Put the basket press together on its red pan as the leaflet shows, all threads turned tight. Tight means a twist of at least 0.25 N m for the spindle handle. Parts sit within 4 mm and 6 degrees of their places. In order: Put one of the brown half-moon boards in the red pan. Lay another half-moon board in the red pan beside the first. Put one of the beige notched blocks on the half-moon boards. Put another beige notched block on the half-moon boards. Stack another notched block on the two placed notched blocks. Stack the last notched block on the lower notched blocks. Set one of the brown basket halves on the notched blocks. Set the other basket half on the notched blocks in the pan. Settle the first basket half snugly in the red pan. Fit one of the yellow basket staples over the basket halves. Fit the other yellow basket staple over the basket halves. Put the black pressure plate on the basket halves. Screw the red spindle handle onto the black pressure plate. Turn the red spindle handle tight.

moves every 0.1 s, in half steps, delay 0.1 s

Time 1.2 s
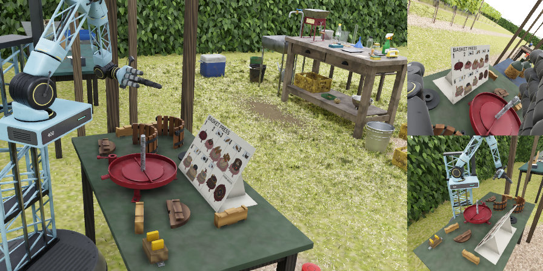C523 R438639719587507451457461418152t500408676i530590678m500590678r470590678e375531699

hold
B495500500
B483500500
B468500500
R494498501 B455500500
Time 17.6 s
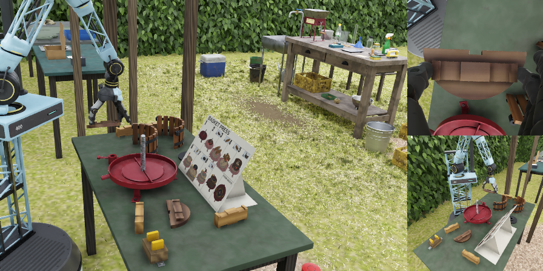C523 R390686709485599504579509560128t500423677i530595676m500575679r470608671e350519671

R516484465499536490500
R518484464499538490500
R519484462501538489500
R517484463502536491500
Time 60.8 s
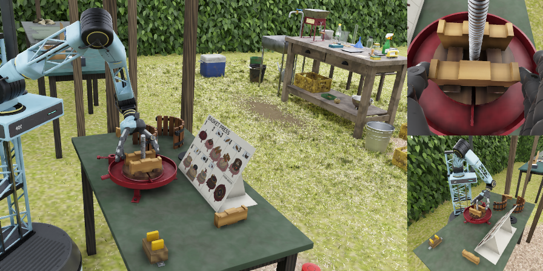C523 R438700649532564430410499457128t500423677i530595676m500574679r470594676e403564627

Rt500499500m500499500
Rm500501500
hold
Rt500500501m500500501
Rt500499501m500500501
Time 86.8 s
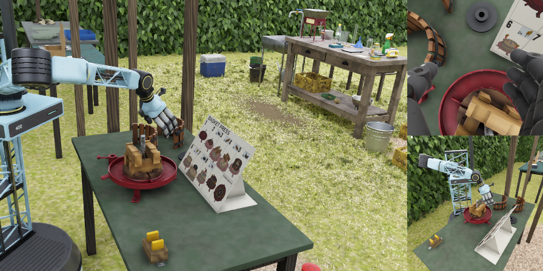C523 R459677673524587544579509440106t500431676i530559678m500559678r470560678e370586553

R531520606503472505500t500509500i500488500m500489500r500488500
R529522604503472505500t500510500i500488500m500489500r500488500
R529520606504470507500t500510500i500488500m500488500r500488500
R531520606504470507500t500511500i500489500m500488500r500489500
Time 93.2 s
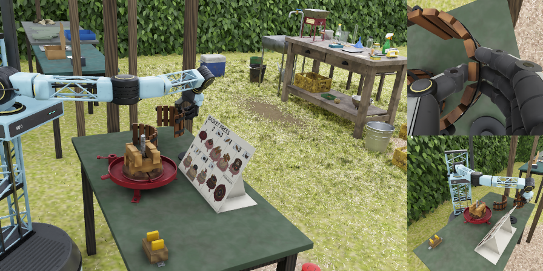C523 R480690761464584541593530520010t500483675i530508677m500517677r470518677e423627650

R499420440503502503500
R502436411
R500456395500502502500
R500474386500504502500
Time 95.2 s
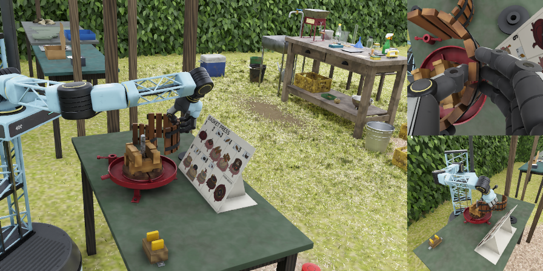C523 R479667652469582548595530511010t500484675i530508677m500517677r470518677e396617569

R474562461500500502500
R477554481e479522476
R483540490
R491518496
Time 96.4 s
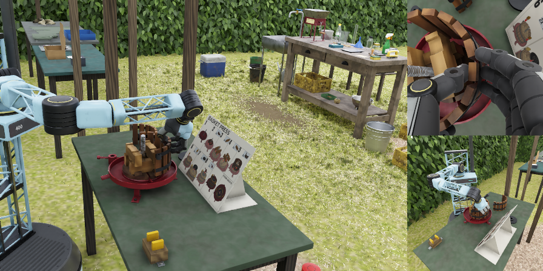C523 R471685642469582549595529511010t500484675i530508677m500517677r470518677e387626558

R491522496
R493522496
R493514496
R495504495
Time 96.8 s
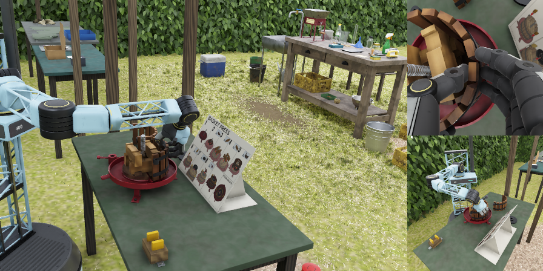C523 R469690641470582549595529510010t500483675i530508677m500517677r470518677e385629556

R498498499
hold
hold
hold
R498500500500500500500t500511495i500495498m500493497r500494498
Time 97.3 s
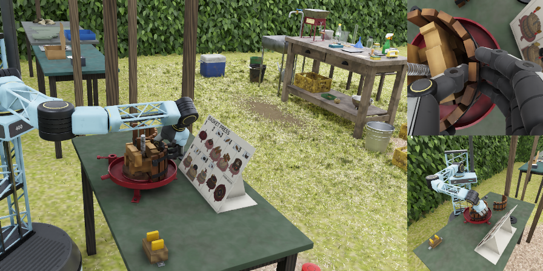C523 R468691641470582549595529510010t500484675i530508677m500517677r470518677e384630555

Rt500499500i500499500m500499500r500499500
Ri500501500m500501500r500501500
hold
R500498500t500500499i500501500m500501500r500501500
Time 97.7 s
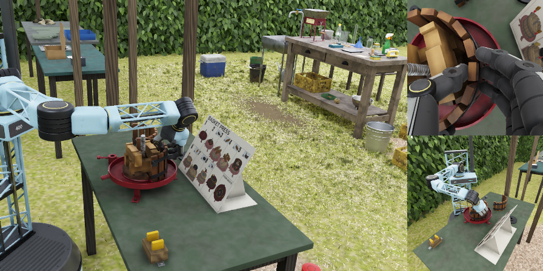C523 R468692641470582549595528510014t500481675i530509678m500518678r470519677e384630555

Rt500499500i500501500m500501500r500501500
Rt500497499i500502499m500502499r500502499
Rt500497500i500502499m500502499r500502499
Rt500499500
Ri500502500r500501500
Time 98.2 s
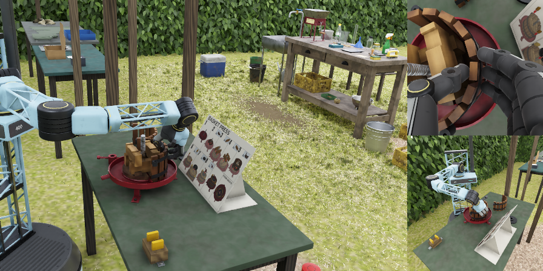C523 R468691641470582549595529510018t500479675i530512677m500521677r470522677e384630555

Rt500499501i500506501m500499501r500500501
Rt500498501i500508501m500499501
R500490500500498498500m500500501r500499501
R500476500497496497500
R497454505491494496500
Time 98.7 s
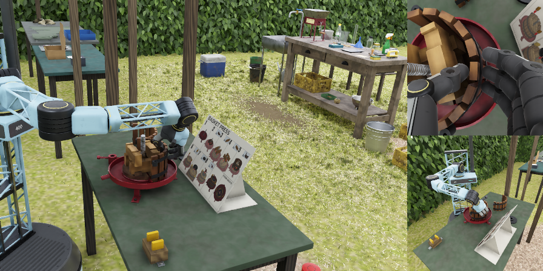C523 R468691641470582549595528511019t500478675i530519678m500521678r470522678e384629555

R495432514484492494500i500501500
R493428537479488491500
R484444568477484489500
R479472594477484491500
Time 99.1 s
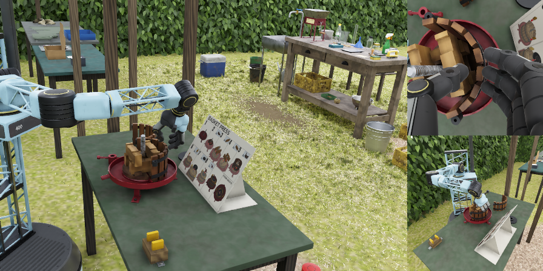C523 R468679644472588539596525514020t500478675i530521678m500521678r470522678e387617558

R477500603478486493500
R476518605482488494500
R478526607484488494500
R476526605484488496500
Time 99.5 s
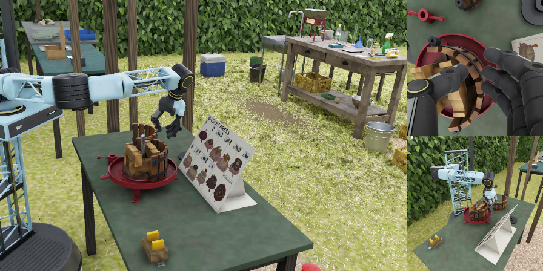C523 R463677664474594521595522520020t500478675i530521678m500521678r470522678e396608571

R476524605483488496500
R476526605483488496500
R476526607484488496500
R476526605484488496500
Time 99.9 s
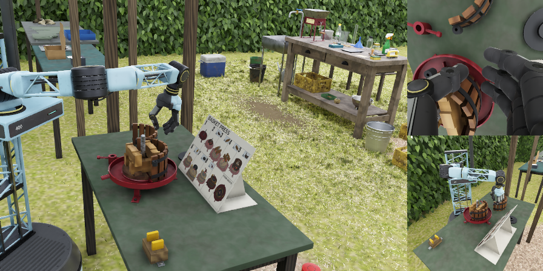C523 R458683686475597506594523526020t500478675i530521678m500521678r470522678e406604589

R476524605483488496500
R476526605483488496500
R476526607483488498500
R478524599485488498500
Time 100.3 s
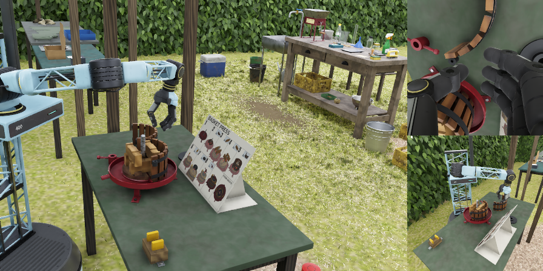C523 R453688708477597492592524531020t500478675i530521678m500521678r470522678e415602612

R478522590485490498500
R482518573489492499500
R487514555491494498500
R492508533496496499500
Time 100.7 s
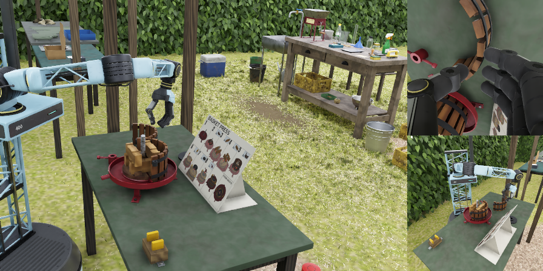C523 R449693727479596479589527535020t500478675i530521678m500521678r470522678e420604636

R496502516
R500500502500500500500
hold
hold
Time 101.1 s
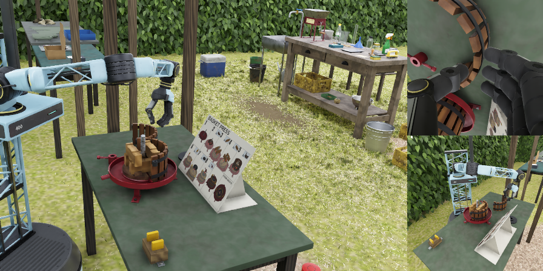C523 R448694732480595477589528536020t500478675i530521678m500521678r470522678e420605641

R495500503500492500500t500496500i500504500m500504500r500503500
R489502507500486500500t500494500i500506500m500506500r500505500
R486504512500482500500i500505500m500505500
R487504514500480500500
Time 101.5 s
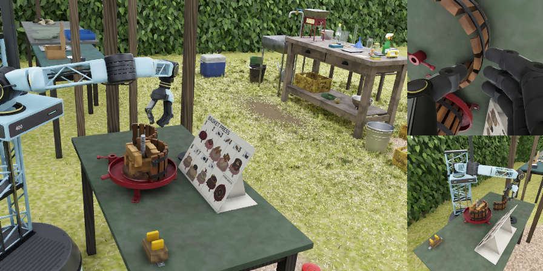C523 R447695732481595476587528541025t500475676i530524678m500524678r470524678e420605642

R487504514500480498500
R486504512500480498500
R486504512500480500500
R486508512500482500500
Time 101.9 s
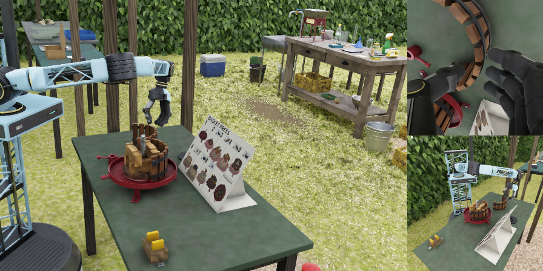C523 R444696735485595473580527553031t500472676i530526678m500526678r470526678e421604645

R488520511500484500500
R490532509500486500500
R495542505
R499542502
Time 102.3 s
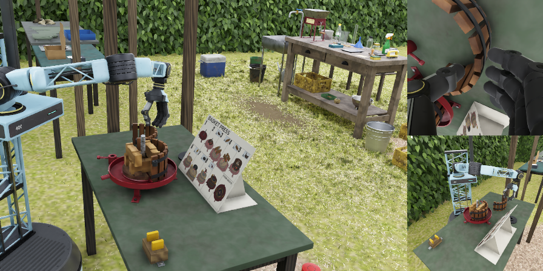C523 R442700737488595471573528562031t500472676i530526678m500526678r470526678e421606648

R500530500e504522499
R500516498e503518497
R500506498e501508498
R500502500
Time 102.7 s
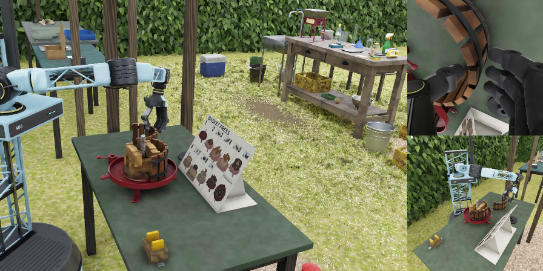C523 R442706738489595471573528563031t500472676i530527678m500526678r470526678e422611648

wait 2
Rt500501500i500498500m500498500r500499500
Rt500504500i500495500m500495500r500495500
Ri500495500m500495500
Rt500504500i500495500m500495500r500495500
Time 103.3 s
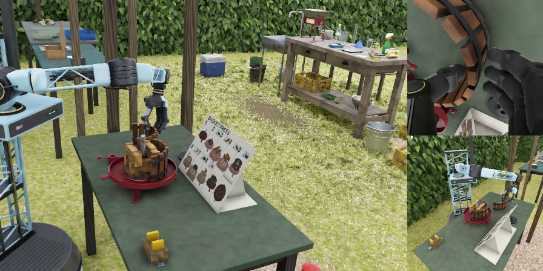C523 R442707738489595471573528563027t500473676i530524678m500524678r470524678e422611648

Rt500504500i500495500m500495500r500495500
Rt500504500i500495500m500495500r500495500
Rt500504500i500495500m500495500r500495500
Rt500504500i500495500m500495500r500495500
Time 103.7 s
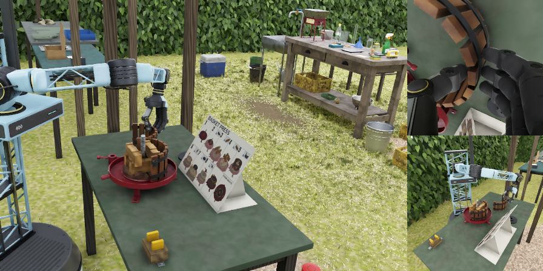C523 R442707738489595471573528563017t500478675i530518678m500518678r470518678e422611648

Rt500504500i500495500m500500499r500495500
Rt500504500i500495500m500500499r500495500
Rt500499500i500499499r500495500
Rt500501500i500498499m500499500r500499500
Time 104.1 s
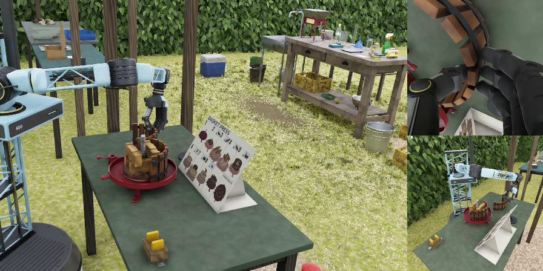C523 R442707738489595471573528563014t500481676i530514679m500518678r470513678e422611648

Rt500509496i500494497m500494498r500496497
Rt500519492i500489496m500490497r500491496
R500498498t500525488i500486494m500487495r500487494
R500486498r500488495
R500472500i500486495m500487495
R500450500500504500500r500488495
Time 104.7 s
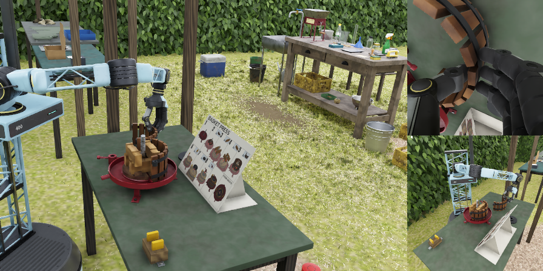C523 R442706738489595472573527563010t500483675i530513678m500516678r470512677e422611648

R500432500498510500500i500487495
R500432498498512500500
R500446500499512502500
R500468500
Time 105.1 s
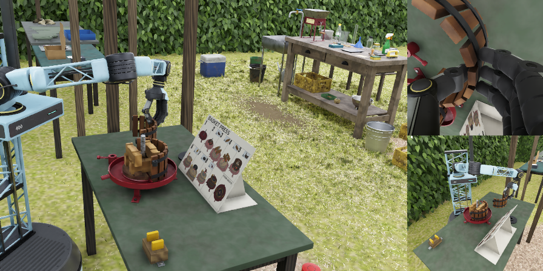C523 R442694738488595472576527559010t500483675i530513678m500516678r470512677e420604647

hold
hold
hold
R497476497498508500500
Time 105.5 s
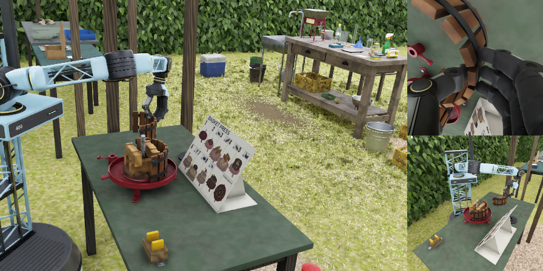C523 R442691738486595473578528557010t500483675i530513678m500516678r470512677e420602646

R495454489498516500500
R490444476498526500500
R487452466498530500500
R492470475498522500500
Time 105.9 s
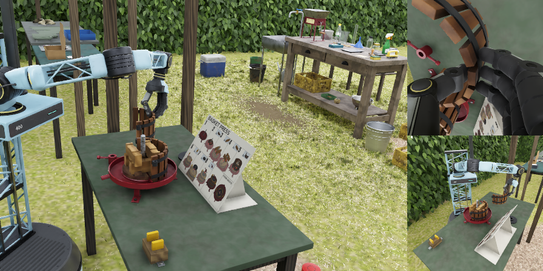C523 R441684735483595474583527548010t500483675i530513678m500516678r470512677e419598643

hold
R500498500
hold
hold
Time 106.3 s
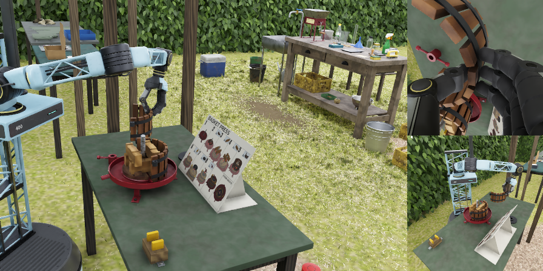C523 R440680732481595476588527539010t500483675i530513678m500516678r470512677e418595639

hold
R490490478500516502500
R482482453500532502500
R478478438500538500500
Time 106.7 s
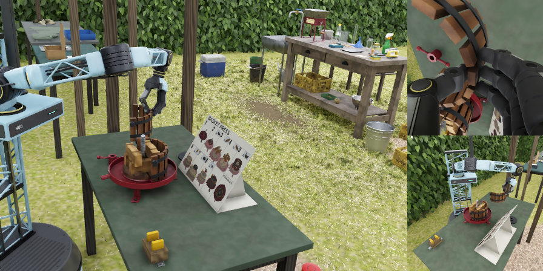C523 R439680731480595477589527536010t500483675i530513678m500516678r470512677e418595637

R476480440498540500500
R477480444499540502500
R479480441499540502500
R478480440499538502500
